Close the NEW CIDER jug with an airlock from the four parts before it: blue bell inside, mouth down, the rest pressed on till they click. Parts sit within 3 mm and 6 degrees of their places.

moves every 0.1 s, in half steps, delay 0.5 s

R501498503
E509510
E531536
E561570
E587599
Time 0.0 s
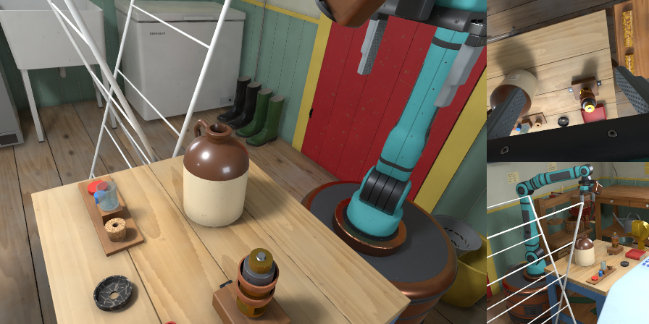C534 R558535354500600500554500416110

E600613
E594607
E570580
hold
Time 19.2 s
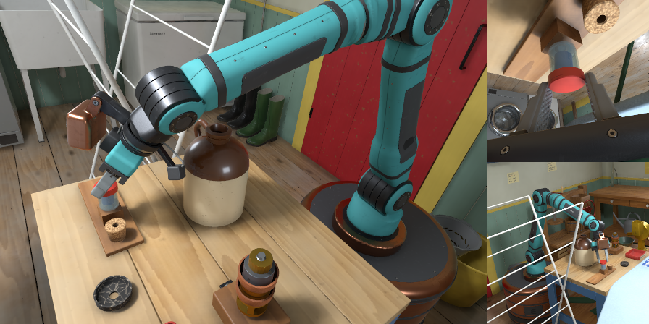C534 R444600367442582504492499400041

R525446490
R546466478500500502500
R560484471500500504500
R558494473
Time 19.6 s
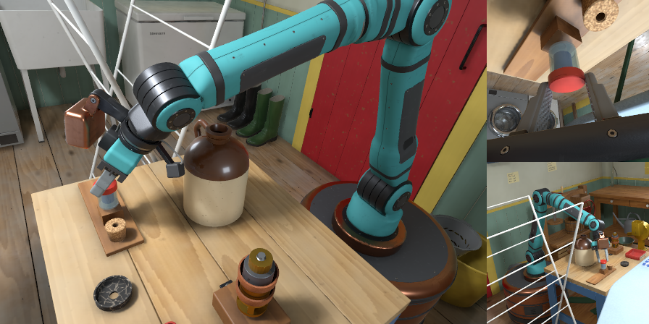C534 R444599367443582504492500400041

R543496481
R523498492
hold
hold
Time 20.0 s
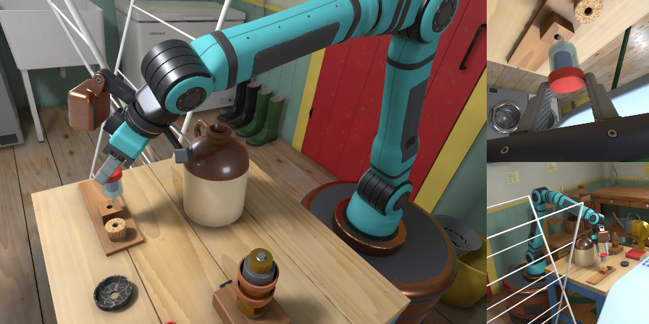C534 R449590364443582504492499400041

hold
hold
hold
hold
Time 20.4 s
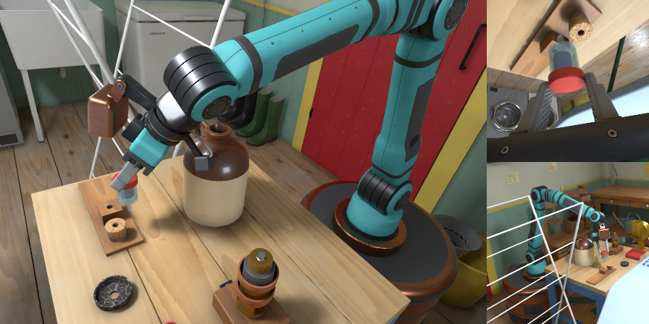C534 R456590361442581504492499400041

hold
hold
hold
hold
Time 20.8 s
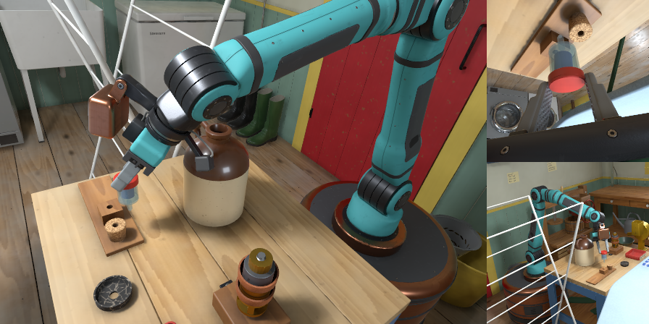C534 R456590361442581504492499400041

hold
R498498496
R493498489
R486500477
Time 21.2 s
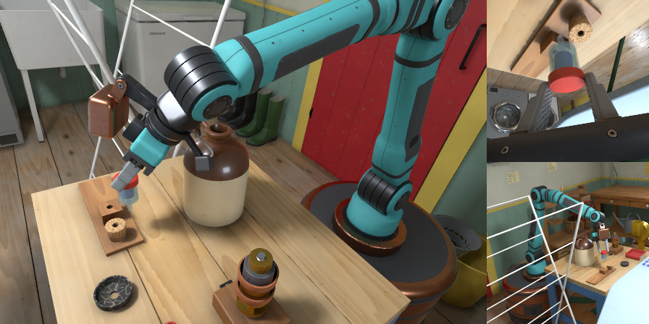C534 R456590361442581504492499400041

R482502469
R482506469
R484506473
R491510485
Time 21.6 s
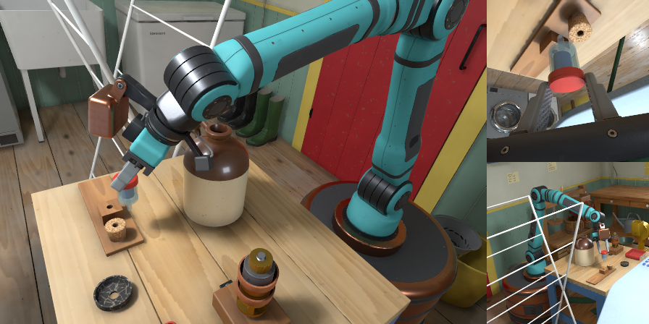C534 R456590361442581504492499400041

R495516492
R500522498
R502524500
R502524502
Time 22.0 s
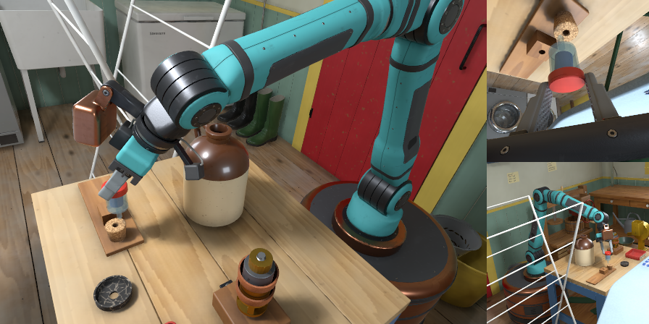C534 R453591355442581504492499400041

R500518502
R500516502
R498516502
R498516502
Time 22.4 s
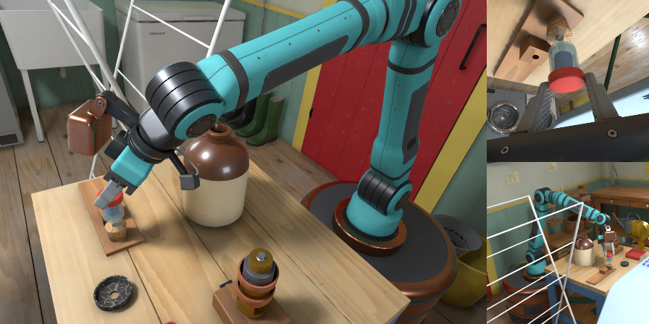C534 R452595354442581504492499400041

R498518502
hold
R498518502
hold
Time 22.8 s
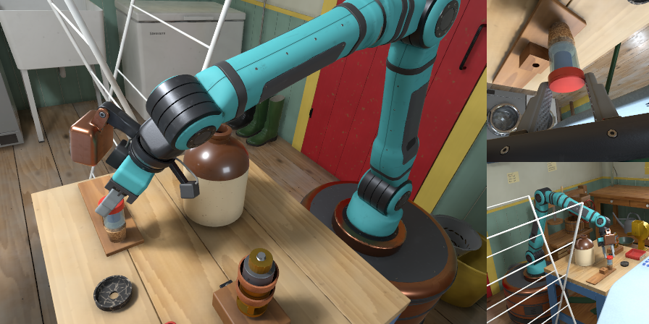C534 R451599354442581504492499400041

R498518502502500498500
hold
hold
hold
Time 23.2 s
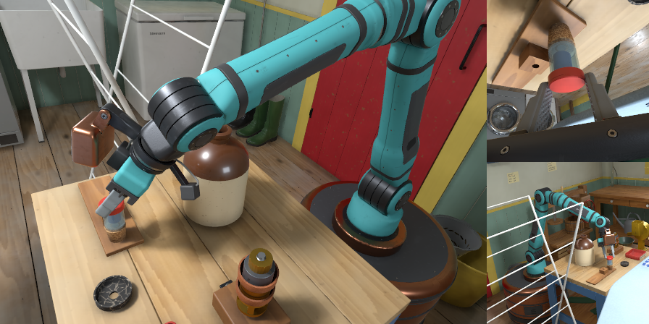C534 R451599354441581503493499400041

hold
hold
hold
hold
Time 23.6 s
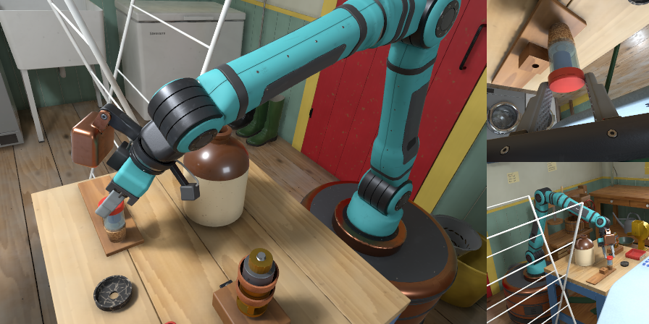C534 R451599354441581504493499400041

hold
hold
hold
hold
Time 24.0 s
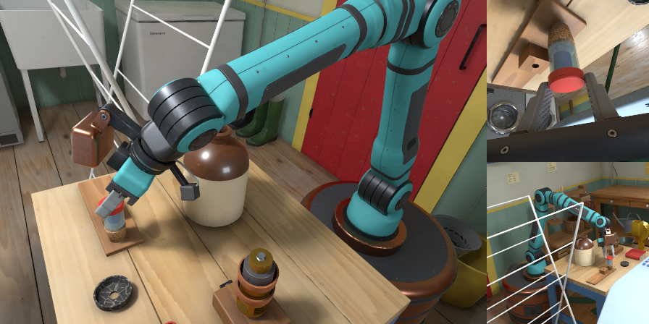C534 R451599354441581504493499400041

hold
hold
R498516502500500498500
hold
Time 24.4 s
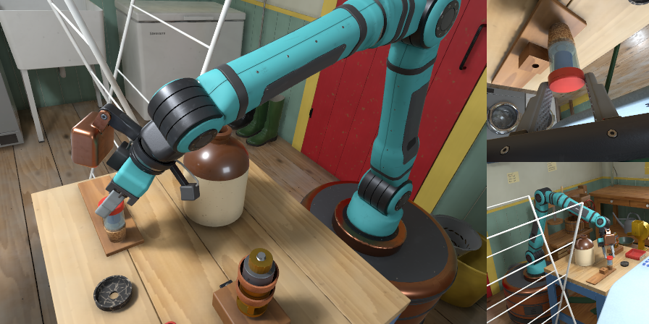C534 R451599354441581504493499400041

hold
hold
hold
hold
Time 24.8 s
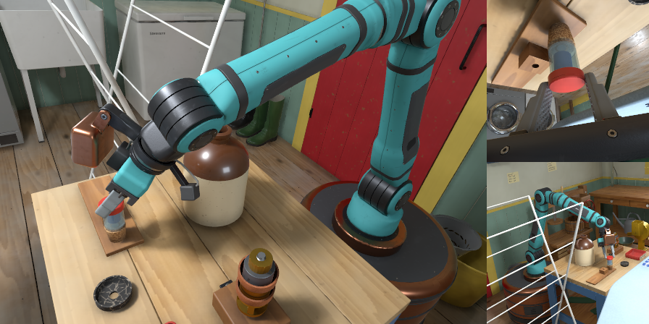C534 R451599354441581504493499400041

hold
hold
hold
hold
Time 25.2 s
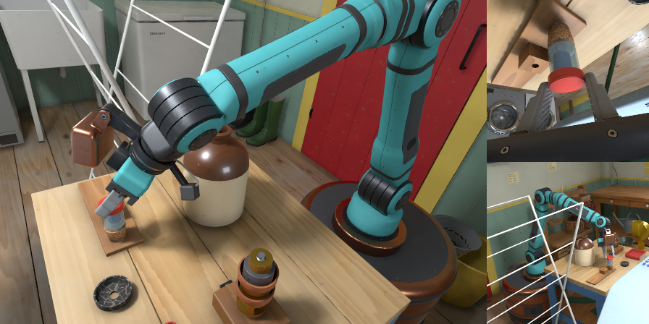C534 R451599354441581504493499400041

hold
hold
hold
hold
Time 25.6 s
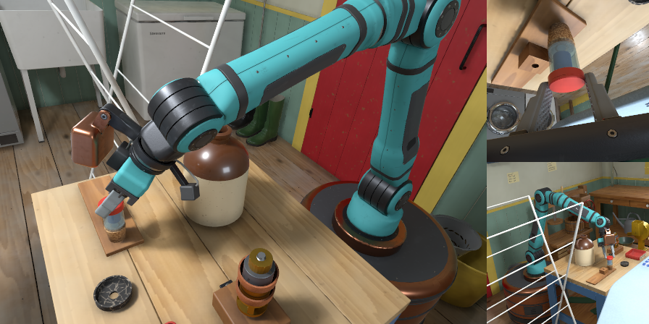C534 R451599354441581504493499400041

hold
hold
hold
hold
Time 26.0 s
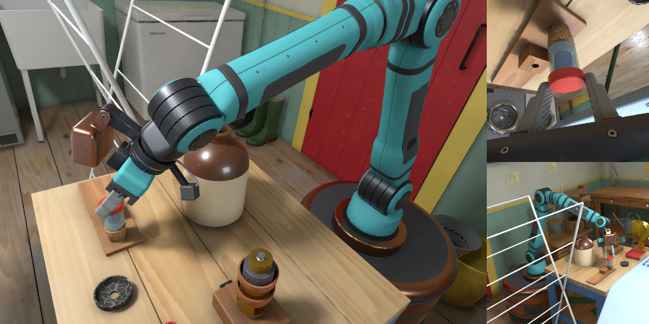C534 R451599354441581504493499400041

hold
hold
hold
hold
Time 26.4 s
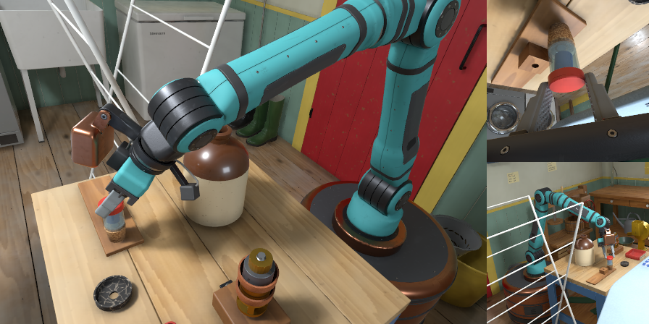C534 R451599354441580504493499400041

hold
hold
hold
hold
